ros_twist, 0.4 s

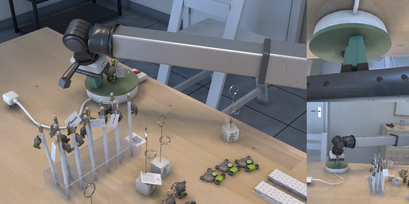R 294 1199 57, 30 -16 -94, 47 88 1, 0. Camera -882 1018 748, 84 1 -55, 0 -100 -2

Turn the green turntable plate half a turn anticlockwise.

twist: {linear: {x: -0.013, y: -0.012, z: 0.001}, angular: {x: 0.00, y: -0.01, z: 0.31}}
gripper: {position: 0.000}
